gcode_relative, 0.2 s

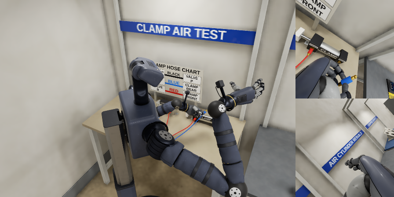R 501 -156 648, 59 81 -3, 79 -57 20, 96, tips 15 -12 123, 21 106 124, 4 106 125, -13 107 122, -28 104 102. L 521 210 204, 68 -66 -33, -47 -73 50, 2, tips 17 -34 106, 18 -57 109, 7 -45 63, -10 -44 56, -22 -42 51. Base. Camera -106 -874 1150, 18 82 -54, 96 -26 -8

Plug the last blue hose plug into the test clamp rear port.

T2 G91 G1 X18.7 Y-5.3 Z-37.2 A1.0 B7.6 C9.4 S0.0
